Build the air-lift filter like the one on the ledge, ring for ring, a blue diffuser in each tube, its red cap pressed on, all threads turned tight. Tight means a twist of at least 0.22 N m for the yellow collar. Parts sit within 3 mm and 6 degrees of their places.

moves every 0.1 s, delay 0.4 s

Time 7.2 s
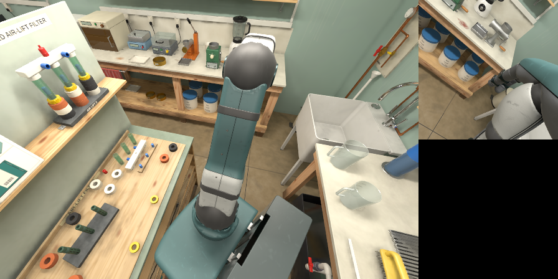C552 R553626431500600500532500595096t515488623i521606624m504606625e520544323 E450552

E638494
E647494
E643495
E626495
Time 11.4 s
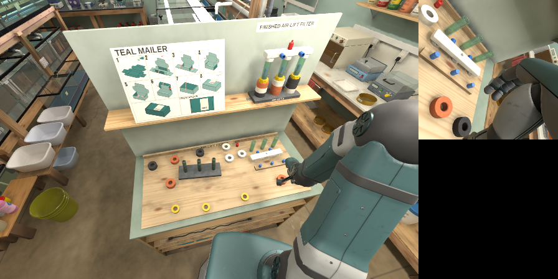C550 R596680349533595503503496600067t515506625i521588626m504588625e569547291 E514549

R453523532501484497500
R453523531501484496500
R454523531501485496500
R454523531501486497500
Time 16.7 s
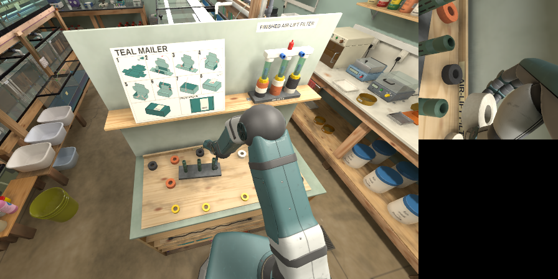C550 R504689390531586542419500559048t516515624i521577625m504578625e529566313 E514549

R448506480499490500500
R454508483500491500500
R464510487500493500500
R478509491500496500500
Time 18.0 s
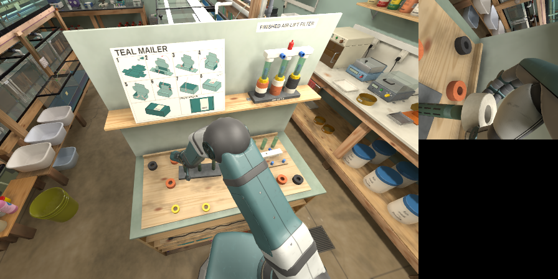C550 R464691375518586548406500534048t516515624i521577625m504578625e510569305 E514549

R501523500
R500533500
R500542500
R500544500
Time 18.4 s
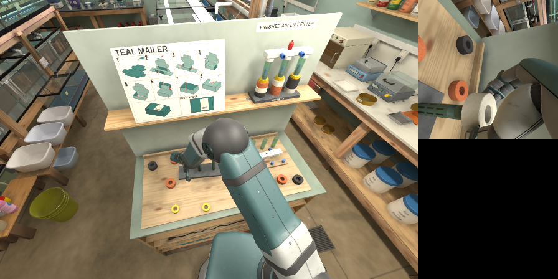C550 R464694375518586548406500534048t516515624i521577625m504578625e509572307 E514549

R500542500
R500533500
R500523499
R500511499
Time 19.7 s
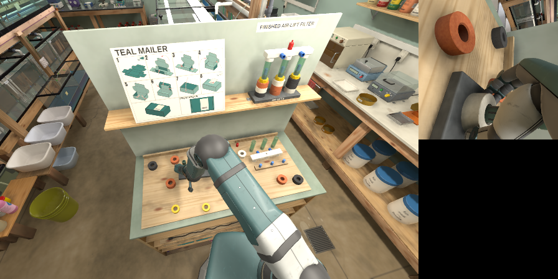C550 R464721375518586548406500534048t515514624i521577625m504577625e503593315 E514549

Rt500492500i500510500m500509500
Rt500496500i500505500
Rm500501500
hold
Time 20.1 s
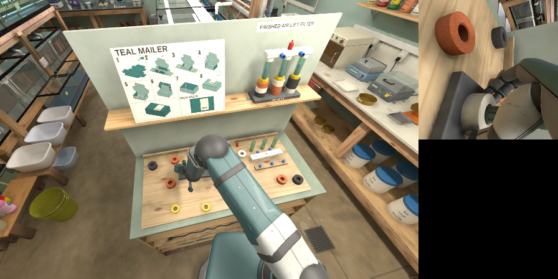C550 R464721375518586548406500534054t515511624i521580625m504580625e503593315 E514549

R500498500t500501500
R501488498500501501500
R501478495499502502500
R496480493496505506500
R490488492493509509500
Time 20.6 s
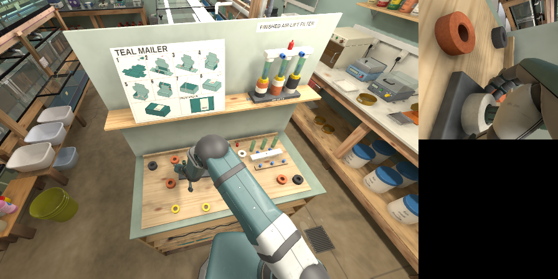C550 R464721375518586548406500534070t515504624i521589625m504589625e503593315 E514549

R485494496492512511500
R482496501491512512500
R480497504491512512500
R479497504491512512500
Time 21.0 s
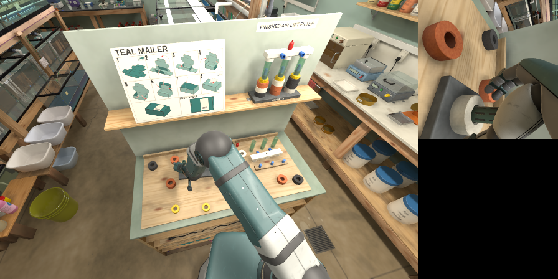C550 R463714373515588544408496539069t515505624i521589625m504589626e503586313 E514549

R478497505492512513500
R478498507492512512500
R477499508491512512500
R477498508491512512500
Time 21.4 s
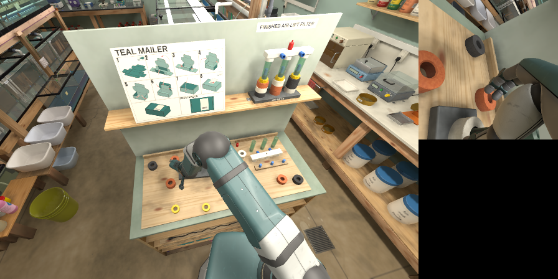C550 R455713373506595530418488556069t515505624i521589625m504589626e502587311 E514549

R476499508491512512500
R476499509491512512500
R476500510491512512500
R476500510492512512500
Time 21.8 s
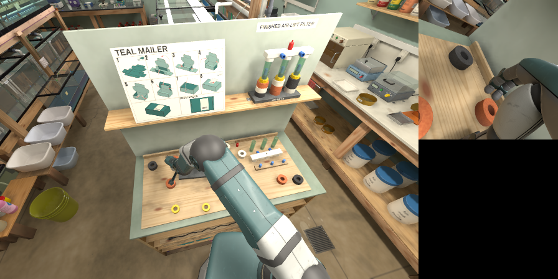C550 R445712375494598518432483571069t515505624i521589625m504589626e500591311 E514549

R476500510491512512500
R475500511491512512500
R476502511491511511500
R477504510492511510500
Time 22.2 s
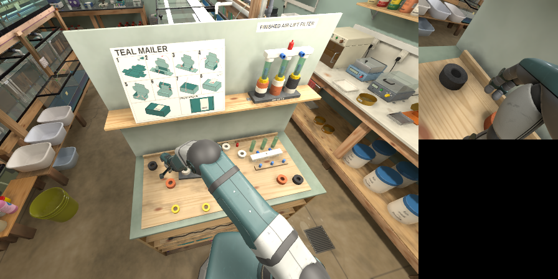C550 R436712378481598508447483583069t515505624i521589625m504589626e498595312 E514549

R482505508494509509500
R487505507495507507500
R493503504
hold
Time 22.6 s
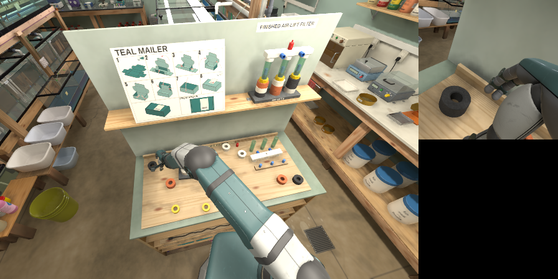C550 R425712382466594500464487593069t515505624i521589625m504589626e495603312 E514549

hold
R501500500
R500501500
R494508502
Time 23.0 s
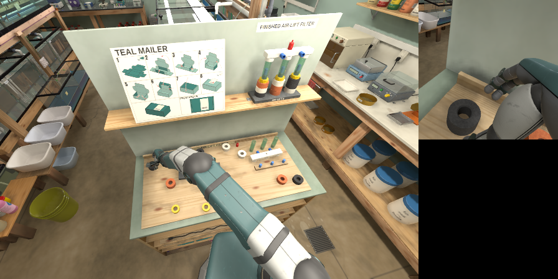C550 R418714385457590496475492596069t515505624i521589625m504589626e494610312 E514549

R487515503500499500500
R483521504500498500500
R483522504
R489520503
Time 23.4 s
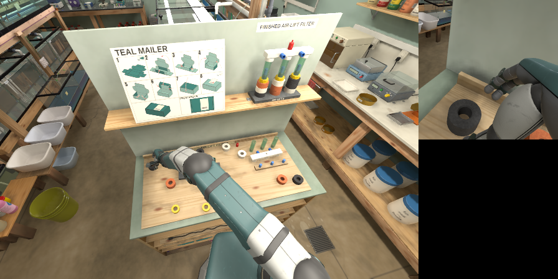C550 R418715385457590497475492596069t515505624i521589625m504589626e494610312 E514549

R496515501
R499508501501500501500
hold
hold
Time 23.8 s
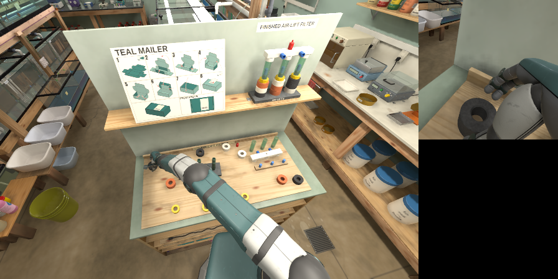C550 R411723386458590495473492596069t515505624i521589625m504589626e493623311 E514549

hold
Rt500512500i500487500m500488500
Rt500513500
Rt500512500i500488500m500488500
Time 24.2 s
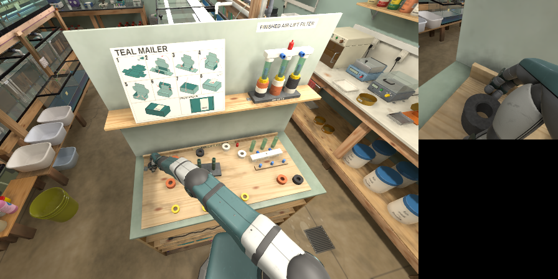C550 R411726387457590496473491596069t515505624i521589625m504589626e493630310 E514549

Rt500499500i499500500
Rt500506499i499496499m500498499
Rt501520497i499488498m500495498
Rt502534492i500479496m500491497
Rt503536491i500478495m501489497
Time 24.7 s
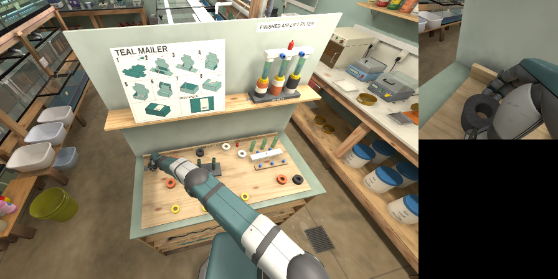C550 R411726387457590496473491596051t515513625i522579625m504578626e493630310 E514549

Rt503536491i499476495m501487497
Rm501486497
hold
Rt503536490m500487497
R504494499
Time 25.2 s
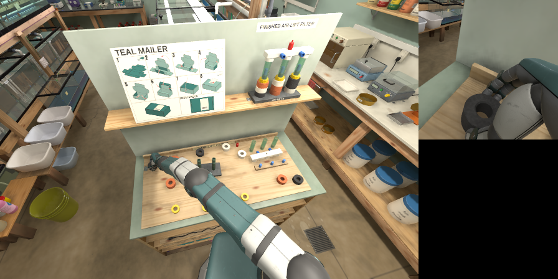C550 R411726387457590496473491596048t515515624i522578625m504578625e493630310 E514549

R511484497500501500500
R522472496500502500500
R533464493500503500500
R540461491500503500500
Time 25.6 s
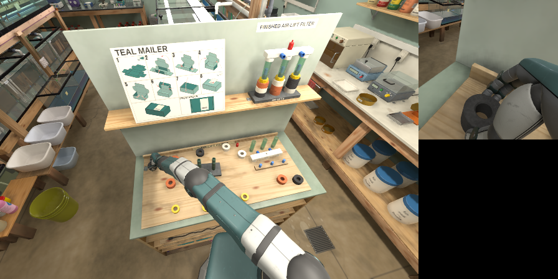C550 R411726387457590496473491596048t515514624i521577625m504577625e493630310 E514549

R542462491500504499500t503535491m501488497
R543463491499504499500
R544464491499505499500
R546465490499505500500t503533491i500478495
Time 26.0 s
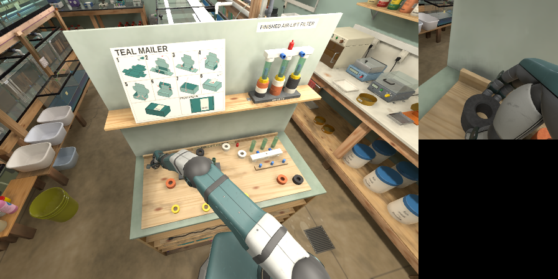C550 R421714385456590498476491597048t515515624i521577625m503577625e496605312 E514549

R547467490500505500500
R547470490500506500500t503533492m501489497
R548475490499506499500i499479495
R542487492499505499500
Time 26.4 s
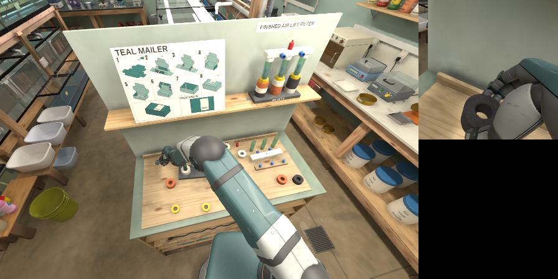C550 R437701381457590500481491598048t515514624i521577625m504577625e502588311 E514549

R530503494499504499500t503532492
R516511498
R506508500500501500500
R502502500
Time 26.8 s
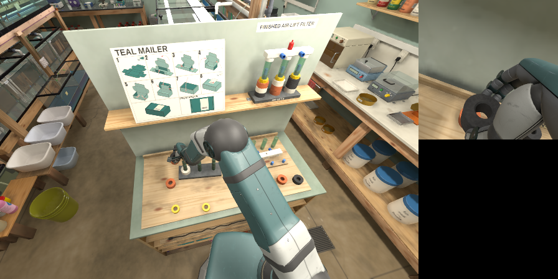C550 R459688377457590504490491599048t515514624i521577625m504577625e513569307 E514549

hold
hold
hold
R500504501
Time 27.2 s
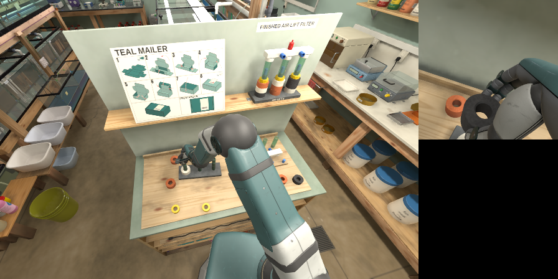C550 R465690376457590505493491599048t515514624i521577625m504577625e515570308 E514549

R501508500
R501512500
R501516500
R500524500
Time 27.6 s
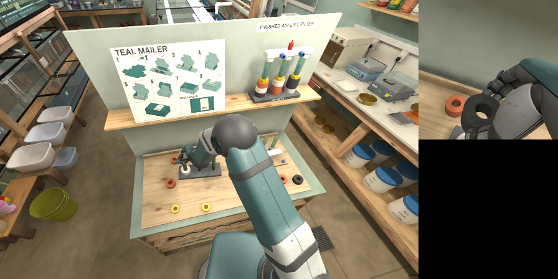C550 R465690376457590505493491599048t515514624i521577625m504577625e514570309 E514549

R500533500
R500535500
R501533500
R501526500
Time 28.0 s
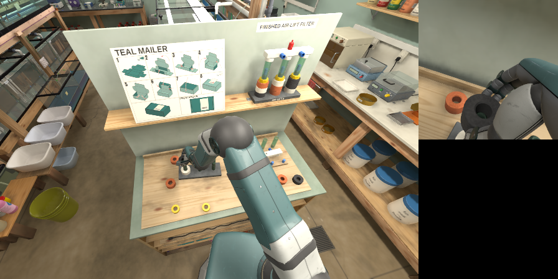C550 R465695376457590505493491599048t515514624i521577625m504577625e513573311 E514549

R501518500
R500509500
hold
hold
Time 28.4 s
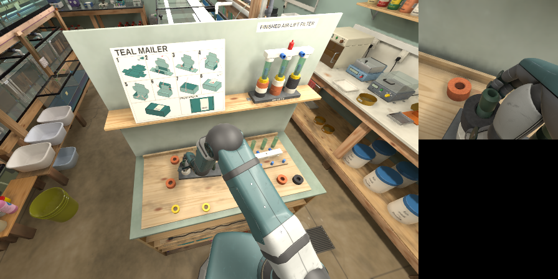C550 R465709376457590505493491599048t515514624i521577625m504577625e510584316 E514549

R501500500
hold
hold
Rt501517498i500489499m500494499
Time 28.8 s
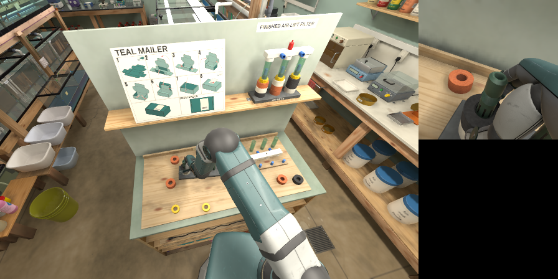C550 R465714376457590505493491599048t515514624i521577625m504577625e509589317 E514549

Rt499500500i500499500m500499500
Rt500498500i500502500m500502500
Rt500496500i500504500m500504500
Rt500491500i500510500m500511500
Rt500490499i499512499m500512499
Rt500494500i499507500m500507500
Rt500499500
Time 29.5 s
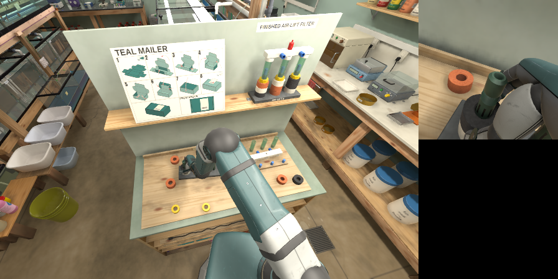C550 R465714376457590505494491599051t515512625i522578626m504578626e509589317 E514549

Rt500502500i500499500m500499500
hold
R500492500
R500480500
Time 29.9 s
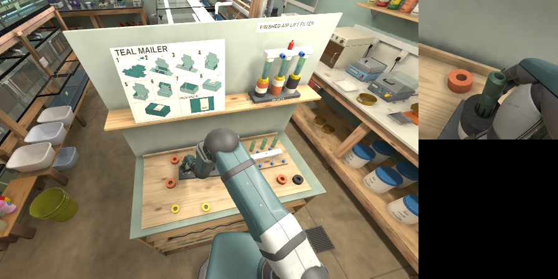C550 R465714376457590505493491599071t515503624i521589626m504589626e509589317 E514549

R506466499500501500500
R515457498500502500500
R526457496500504500500
R537464494500506500500
R546474494500508500500
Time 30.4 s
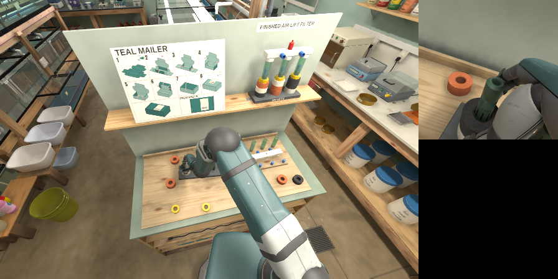C550 R465711376457590505493491599068t515505624i521588625m504588625e510586316 E514549

R552482493499509500500
R554489493499509499500
R555494493500510499500
R556498493500511500500
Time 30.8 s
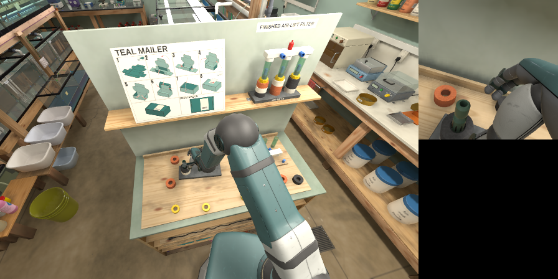C550 R475694375457590508499491600068t515505624i521588625m504588625e518570311 E514549

R556500493500511500500
R557502493500512500500
R557504492500512499500
R556506492499512499500
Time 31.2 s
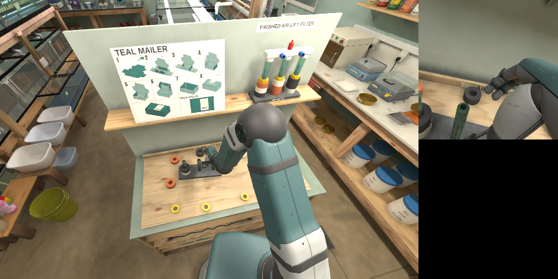C550 R500688372459590514514491599068t515505624i521588625m504588625e531561309 E514549

R556507493499513499500
R557508493500513500500
R557509492500513500500
R557509493500513500500
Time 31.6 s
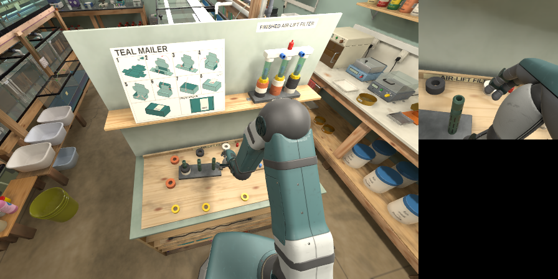C550 R520689369461590520529491595068t515505624i521588625m504588625e539560310 E514549

R556510493500513499500
R556511492500514499500
R556512492500514500500
R556512492500514500500
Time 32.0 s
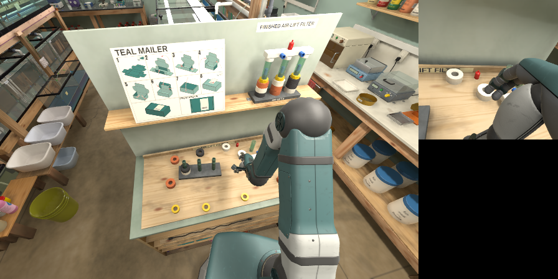C550 R543692366466590526546492588068t515505624i521588625m504588625e550561312 E514549

R556512492500513499500
R556513492500513499500
R556513492500513500500
R556514492500513500500
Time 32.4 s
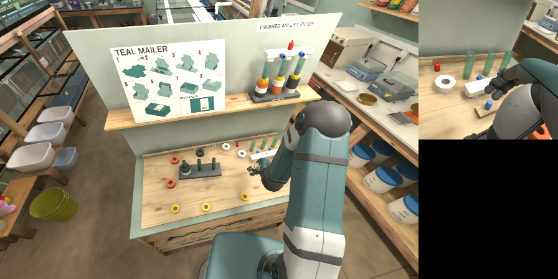C550 R568697363472590533564492576068t515505624i521588625m504588625e567566314 E514549

R556514492500512499500
R555514492500512499500
R555515491500512500500
R554515492500511500500
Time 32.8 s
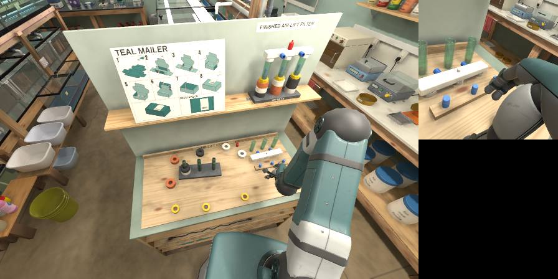C550 R590702361479590538577492563068t515505624i521588625m504588625e580572313 E514549

R552515492500510499500
R546513492500509499500
R536511493500507500500
R524506495500504500500
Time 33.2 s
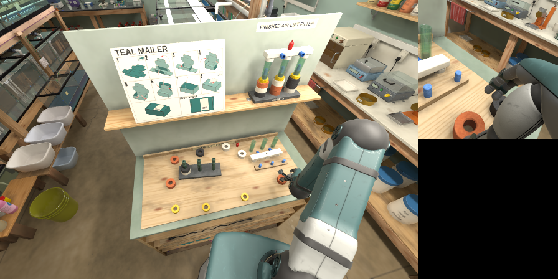C550 R610708359485590541586492551068t515505624i521588625m504588625e590577311 E514549

R511503497
R504500499
R501500499500500500500
hold
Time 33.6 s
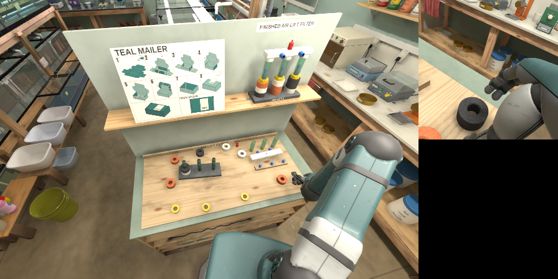C550 R628714356490590542592492539068t515505624i521588625m504588625e599583308 E514549

hold
R501507507500499500500
R502515515500498500500
R502521519500498500500
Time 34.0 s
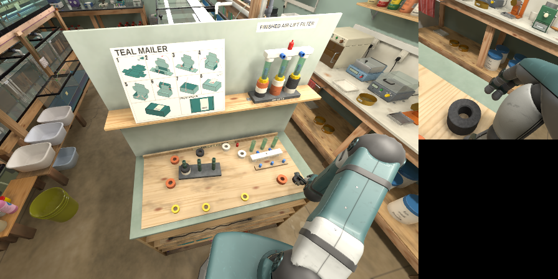C550 R632714356491590542592492538068t515505624i521588625m504588625e601584308 E514549

R503522518500498500500
R502519512
R501515505
R500508501
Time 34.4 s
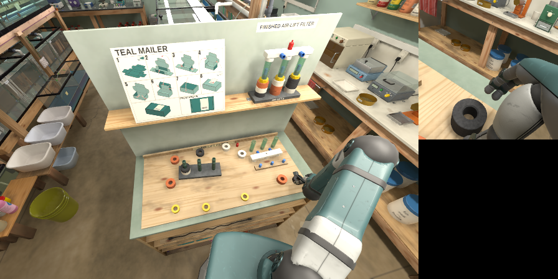C550 R632720361490590542591492540068t515505624i521588625m504588625e601590310 E514549

R500503500
hold
hold
Rt500513500i500487500m500488500
